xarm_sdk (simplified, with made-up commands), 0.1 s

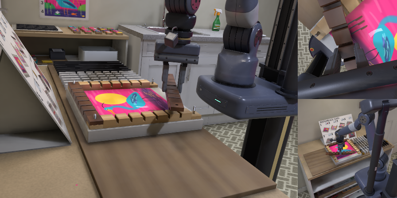R 411 200 106, 0 0 -100, 94 -34 0, 29. Base. Camera 740 858 329, -35 -87 -34, -94 34 9
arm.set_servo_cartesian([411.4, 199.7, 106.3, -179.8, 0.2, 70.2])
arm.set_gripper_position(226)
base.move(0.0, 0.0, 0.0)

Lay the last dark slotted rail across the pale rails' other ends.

arm.set_servo_cartesian([392.8, 159.9, 104.9, -179.8, 0.2, 84.2])
arm.set_gripper_position(3)
base.move(0.1, 0.0, 0.0)
